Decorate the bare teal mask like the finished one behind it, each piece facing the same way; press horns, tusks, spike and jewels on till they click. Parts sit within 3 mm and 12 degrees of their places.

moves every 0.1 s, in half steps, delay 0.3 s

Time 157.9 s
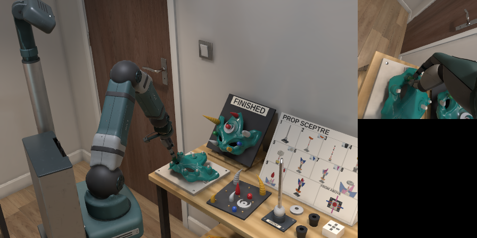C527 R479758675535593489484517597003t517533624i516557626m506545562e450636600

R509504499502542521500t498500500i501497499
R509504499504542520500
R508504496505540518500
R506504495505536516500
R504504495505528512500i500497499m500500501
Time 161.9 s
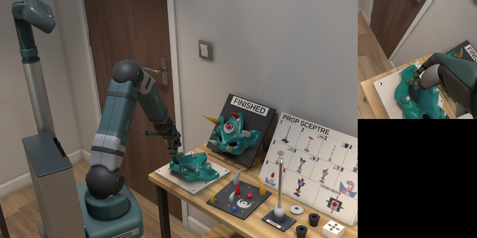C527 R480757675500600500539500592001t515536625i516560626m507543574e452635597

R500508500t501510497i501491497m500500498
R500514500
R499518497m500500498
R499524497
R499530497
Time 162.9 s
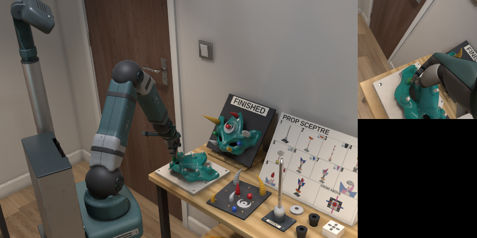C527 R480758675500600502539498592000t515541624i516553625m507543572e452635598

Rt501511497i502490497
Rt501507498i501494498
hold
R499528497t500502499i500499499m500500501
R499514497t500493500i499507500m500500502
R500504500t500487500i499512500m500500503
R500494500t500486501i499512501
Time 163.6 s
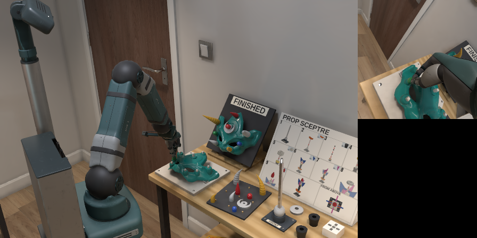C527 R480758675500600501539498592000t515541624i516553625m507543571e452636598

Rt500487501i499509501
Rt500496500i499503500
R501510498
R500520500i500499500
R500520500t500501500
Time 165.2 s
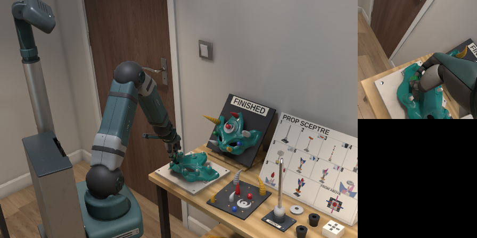C527 R480761675500600500539500592003t516534623i516560624m507543571e453637600

R500496500
Rt504523490m500500497
hold
Rt503518493i502482492
R501498498t500506498i500494498m500500501
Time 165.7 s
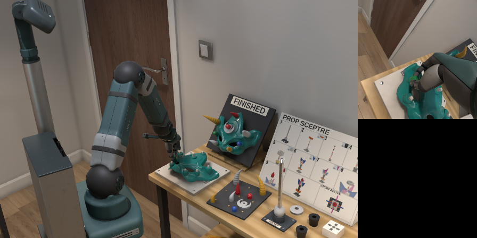C527 R480761675500600500539500592003t515534623i517560625m507543566e453637599

R500500500t499499500i500501500m500500502
Rt499497500i500503500
Rt500496500i501504500
hold
R501502498t500497500i500501500m500500501
R501498498i499501500m500500504
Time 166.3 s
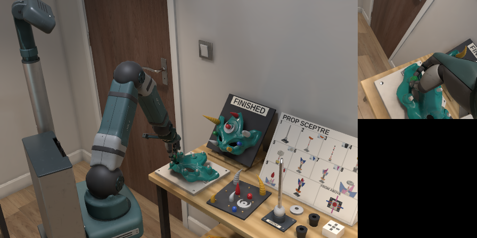C527 R480761675500600500539500592006t515531623i517562625m507543566e453637600

R501482498t500498501i498502501m500500506
R501460498m499500506
R509444486501506503500
R522440471503516505500t500498500i499502499m500500502
R540462446505530510500
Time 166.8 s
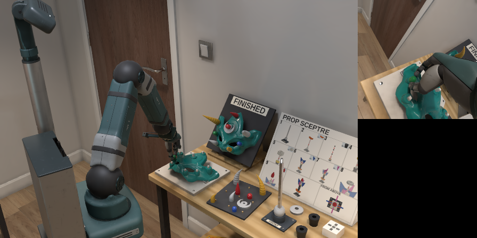C527 R480760675500600500539500592012t515527624i516566625m507543570e452636599

R556492423508542515500m500500501
R566514412509550518500i500501500
R569520409512552516500
R570522405512552516500
R571522403512554516500
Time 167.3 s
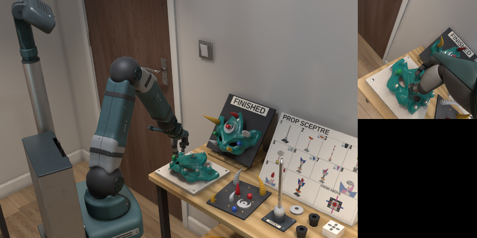C527 R487750665493600505556500583016t515525624i515568625m506543574e452629588

R571522403512554514500
R571522403513554512500
R571522403515556513500
R570524400515556513500
R570524400515556511500
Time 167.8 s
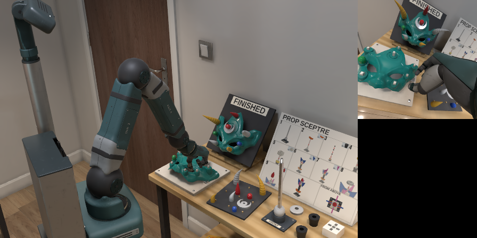C527 R505755640484596523590504544016t515525624i515569625m506543574e459628581

R570524400515556511500
R568524400518556510500
R565524401518556508500
R561522406517552507500
R556518417515544507500
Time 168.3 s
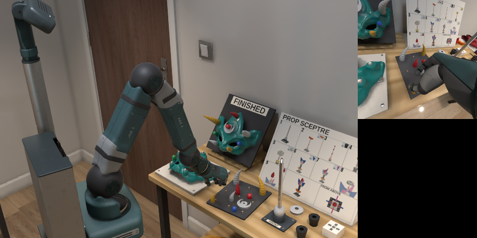C527 R522761617490590543599512498016t515525624i515569625m506543574e469630574

R543514436511534504500
R529510455508522502500
R517506474504512501500
R509502486
hold
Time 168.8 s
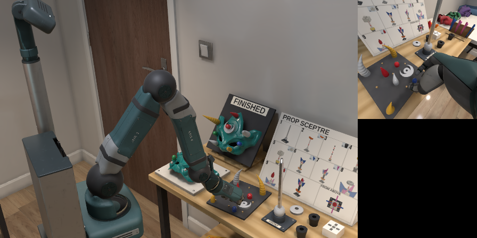C527 R535765598504583556590521462016t515525624i515569625m506543574e479634568

R501500496500500500500
hold
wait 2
R501514504
R500526506500498500500
R501534511
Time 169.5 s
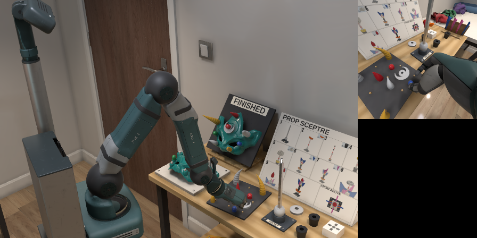C527 R537766596506582557589521459016t515525624i515569625m506543574e480634566

R501534511500498500500t501503500i500497500
R499528508i500498500
R501520504500498500500t500503500i500497500
R501510503t500502500
Rt500501500
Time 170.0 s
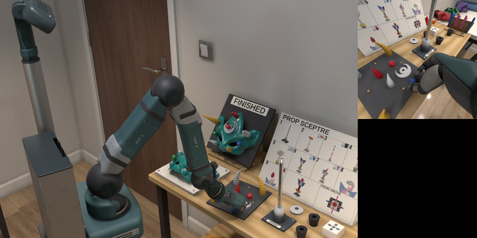C527 R537772598506582557589521460015t515525624i515568625m506543574e485639569

Rt500502500i500498500
Rt500506499i500495499m500500497
Rt501508498i501492498
Rt501508498i501492498m500500497
Rt500505499i500495499m500500497
Rm500500497
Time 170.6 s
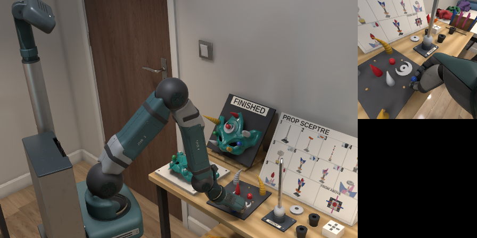C527 R537774598505582557590521461009t515529624i516565625m506543574e487641570

Rt500506499i501495499m500500497
Ri501494498m500500497
Rt500507498m500500497
Ri501493498m500500497
R500498500t501508498
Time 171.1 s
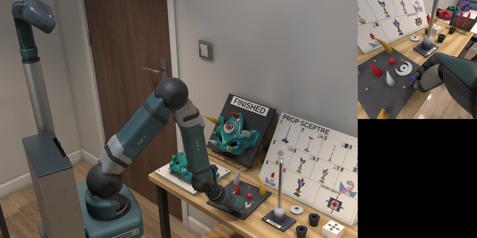C527 R537774598505582557590521461004t516533624i516561625m506543568e487641570

R500486500m500501498
R497472501
R491458514500496500500
R481456534500490500500
R467462559500484500500
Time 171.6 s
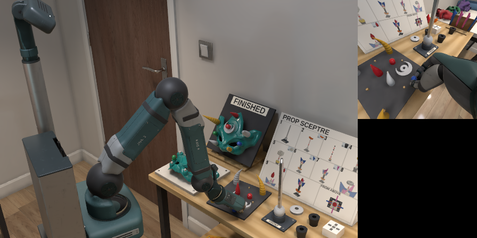C527 R537773598505582557590521461004t516534624i516561625m506544564e487640570

R454472578500478500500
R449476589500474500500
R446476592500474500500
R446476592500474500500
R445476594500474500500
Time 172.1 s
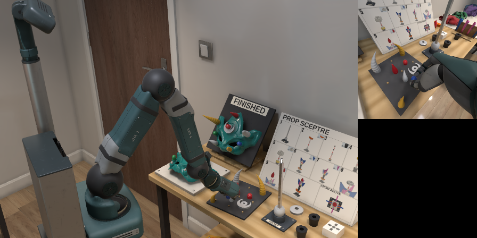C527 R532765607501582557593521469004t516534624i516561625m506544563e477633572

R445476594500474500500
R445476594502476501500
R447478586502478501500
R455480576500480500500
R465486556499486502500
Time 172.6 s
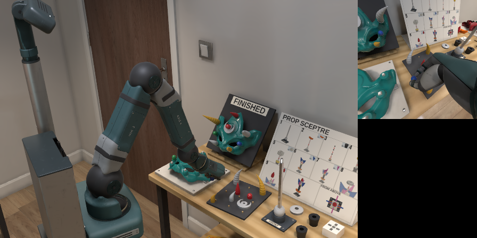C527 R517758631487583555598521493004t516534624i516561625m506544563e467630578

R475490538500490500500
R487494521
R493498510
hold
R497500501
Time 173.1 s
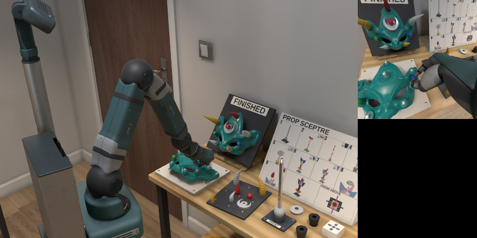C527 R507754647478583552597521507004t516534624i516561625m506544563e461629582

R499500502500500500500
hold
R500500500
hold
hold
R495510496
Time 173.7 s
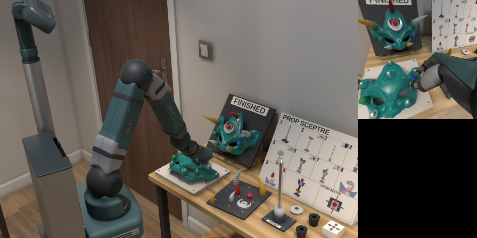C527 R506753649478582552597521509004t516534624i516561625m506544563e461630583

R491520495502500501500
R491524495
R495522496
R498516499
R500512500498498499500
R499506502494494498500
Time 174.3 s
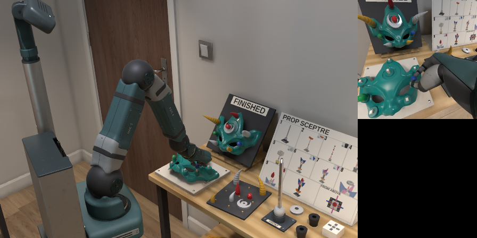C527 R505757648478582553597521509004t516534624i516561625m506544563e462631585

R501502503488488498500
R501500504480480498500
R503500505474472496500
R502500507473466493500
R500500506473462493500
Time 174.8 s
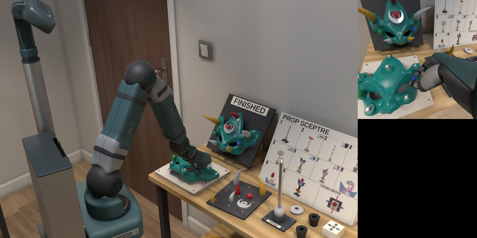C527 R504759648476584549597521512004t517533624i516561625m506544563e463632586

R500502506475460492500t498508498i501493498m500501499
R500502506476458490500
R498502506478458489500
R498502506480458490500
R499504504483458488500
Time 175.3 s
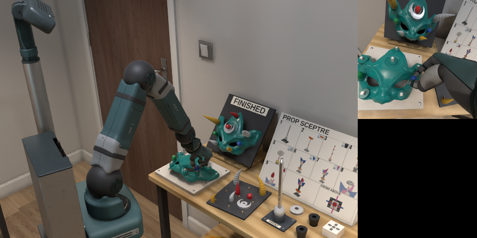C527 R505759649471593524592521532004t517533624i516561624m506544563e463632586

R499504504483456488500
R497504503485458489500
R497504503487462489500
R497504501490472491500
R500504500495482494500
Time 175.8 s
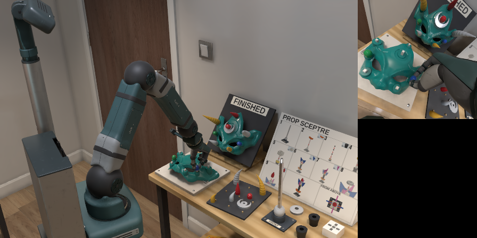C527 R505759649477597497577520561005t517533624i516560624m507545562e463633588

R500506500498496499500
R501506498501508503500
hold
hold
hold
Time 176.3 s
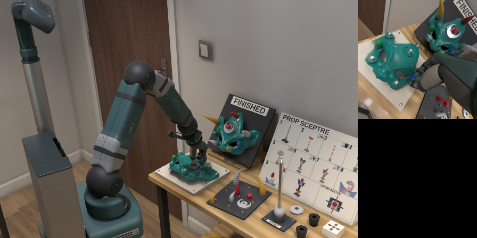C527 R504759650486598485562521576005t516533624i516560624m507545562e462633589

R503504499499494497500
R502504501495486494500
R499504502494476492500
R497504501491468489500
R497504501492462487500
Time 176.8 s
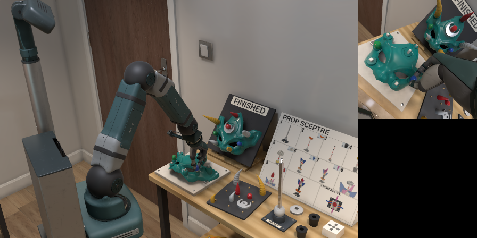C527 R504759649485598486563521575005t516533624i516560624m507545562e462633589

R497504501490460484500
R497504501493458483500
R496504501493458481500
R496504501493460481500
R496502501496460480500t500507498i500495499
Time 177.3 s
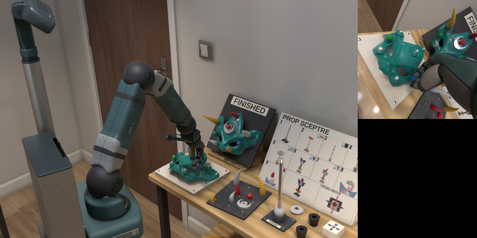C527 R504759650500597477543521588005t515533624i516560624m507545562e462633590

R494502498497460478500t500504499i500498500m500500501
R494502498497462478500t500503499i500499500m500499502
R494502498499462477500m500499503
R494502498500464475500i500497499m500499503
R494502498502468475500m500500503
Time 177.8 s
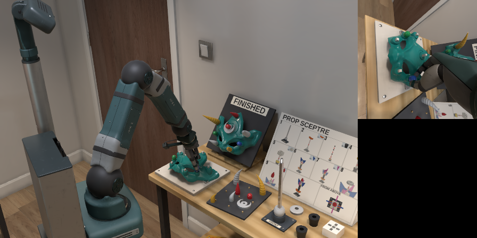C527 R504759650526594477512520597005t515533624i516561625m507545562e460633590

R494502498503472478500
R497502497502478482500
R498502499502486488500
R500502500500500500500
R502502501499512510500
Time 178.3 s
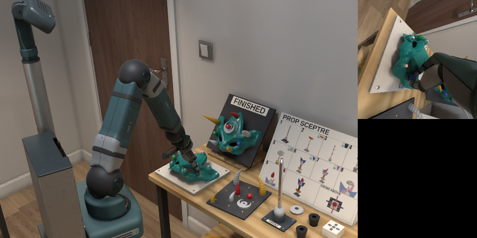C527 R504759650549586487489521597005t515533624i515562625m507544566e458632590

R502500501498512512500
hold
hold
hold
Rt500502500i500498500
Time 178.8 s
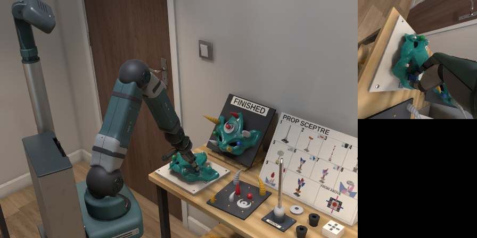C527 R503760649550586488487521597005t515533624i515562625m507544567e458632590

R500502500t501500500i500499500
Rt500498500i500502500
Rt500497500i500503500
hold
hold
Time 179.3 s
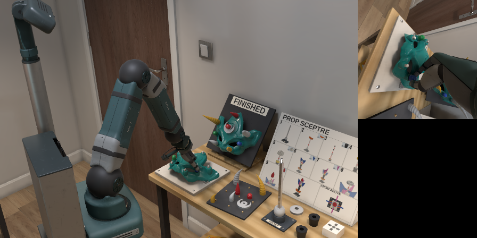C527 R503760649550586488488521597006t515533624i515563625m507544567e458632590

hold
Ri500503500
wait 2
R502500501501504503500i499504501
R502500501506514506500
R504498501510526514500
R506496502515536519500
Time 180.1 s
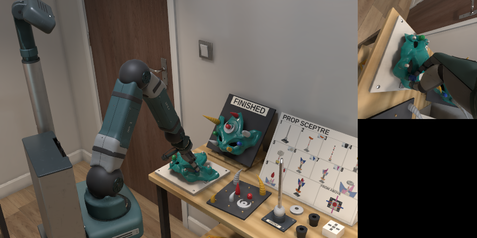C527 R503760649550586488488521597009t515530624i516564625m507544567e458632590

R506494502517544524500i499504500
R506492500519548525500
R505492497521550528500t500498500i500499500m500500502
R506494495521550528500m500499504
R506496495519548525500t500498500
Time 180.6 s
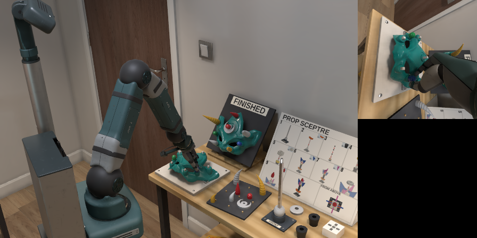C527 R504759650535593486510511599011t515530624i515567625m507544567e459632589

R506496495520546523500m500499504
R505496497517538520500t500503499i500496499m500500504
R505496497512528514500t501511497i502489497m500501501
R503498499508516509500t500503500i500495500m499501502
Ri500499501
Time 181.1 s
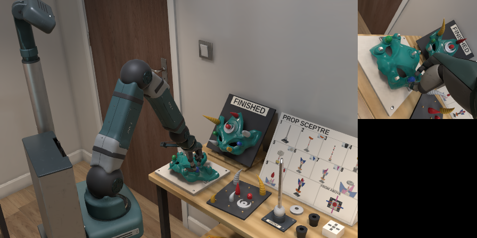C527 R504758649508600495550501587012t515528624i515567625m507543571e460631587

Rt500498502i500500502m500500501
R501500498500500500500t500501501i500497501
Rt500503500i500495500
Rt500505500i501493500
R500500500
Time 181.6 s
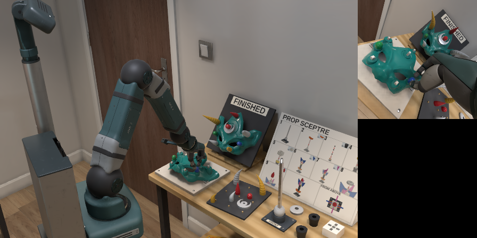C527 R504758649500600500561500579005t515532624i516561625m506544574e460631586

Rt500504500i500499499
Rt500506498i501489496
Rm500500499
R500504500m500500498
R498510499m500500498
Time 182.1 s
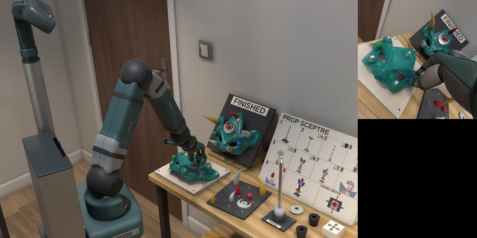C527 R504758649500600500561500579000t515536625i516557627m506544574e460631586

R499518497m500500498
R499522497
R499528496
R499532497
R499534496
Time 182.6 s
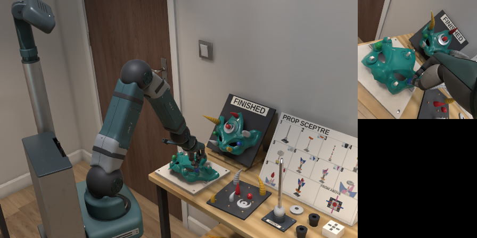C527 R504757650500600501561499579000t515539623i517551625m506544572e460631587

R499538496
R497540495
hold
hold
R499526496t501502500i501497499
